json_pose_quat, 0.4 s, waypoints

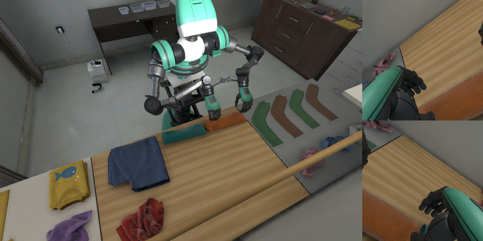R 436 -54 931, 5 8 -100, 98 -17 4, 44, tips 15 17 124, 21 76 126, 4 77 125, -12 77 121, -28 79 109. L 470 115 929, 2 -10 -99, -98 17 -4, 45, tips 15 -17 124, 21 -76 125, 4 -77 125, -12 -77 122, -27 -79 109. Base. Camera 902 -572 1738, -52 31 -80, 51 86 1
{"right": {"position": [0.436, -0.054, 0.931], "rotation": [0.014, -0.764, -0.643, -0.045], "gripper": 0.044, "thumb": [0.015, 0.017, 0.124], "index": [0.021, 0.076, 0.126], "middle": [0.004, 0.077, 0.125], "ring": [-0.012, 0.077, 0.121], "little": [-0.028, 0.079, 0.109]}, "left": {"position": [0.470, 0.115, 0.929], "rotation": [0.026, 0.641, -0.765, 0.046], "gripper": 0.045, "thumb": [0.015, -0.017, 0.124], "index": [0.021, -0.076, 0.125], "middle": [0.004, -0.077, 0.125], "ring": [-0.012, -0.077, 0.122], "little": [-0.027, -0.079, 0.109]}, "base": [0.000, 0.000, 0.000]}

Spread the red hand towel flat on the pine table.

{"right": {"position": [0.438, -0.057, 0.929], "rotation": [0.017, -0.765, -0.643, -0.045], "gripper": 0.045, "thumb": [0.015, 0.016, 0.125]}, "left": {"position": [0.472, 0.113, 0.928], "rotation": [0.025, 0.641, -0.765, 0.044], "thumb": [0.014, -0.016, 0.124], "index": [0.021, -0.077, 0.125], "middle": [0.004, -0.077, 0.126], "little": [-0.028, -0.079, 0.109]}, "base": [0.037, -0.067, -0.050]}
